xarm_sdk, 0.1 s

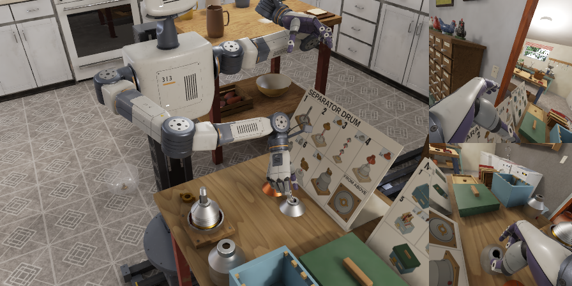R 559 183 65, 30 26 -92, 68 -74 2, 28, tips 15 17 124, 15 77 125, 7 43 74, -10 40 66, -21 39 60. L 390 330 463, 78 -35 -53, -53 -81 -24, 96, tips 15 12 123, 21 -106 124, 4 -106 125, -13 -107 122, -28 -104 102. Camera 1282 -403 913, -74 33 -58, 44 90 -5
right.set_servo_cartesian([558.8, 182.9, 64.6, 179.0, -23.2, 43.0])
right.set_gripper_position(250)
right.move_thumb(14.9, 16.6, 124.4)
right.move_index(15.1, 76.7, 125.5)
right.move_middle(6.6, 43.1, 74.4)
right.move_ring(-9.7, 39.8, 66.3)
right.move_little(-21.1, 39.1, 59.6)
left.set_servo_cartesian([389.7, 330.1, 463.2, -155.4, -54.6, -53.4])
left.set_gripper_position(850)
left.move_thumb(15.0, 12.0, 123.1)
left.move_index(21.1, -105.7, 124.2)
left.move_middle(4.0, -106.2, 125.3)
left.move_ring(-12.6, -106.9, 121.5)
left.move_little(-28.1, -104.4, 102.2)

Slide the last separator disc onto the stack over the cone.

right.set_servo_cartesian([559.5, 182.7, 61.1, 178.9, -23.3, 43.0])
right.move_thumb(14.9, 16.7, 124.4)
right.move_middle(6.6, 43.1, 73.6)
right.move_ring(-9.7, 39.9, 66.0)
right.move_little(-21.4, 39.5, 59.2)
left.set_servo_cartesian([389.8, 330.1, 463.3, -155.4, -54.6, -53.4])
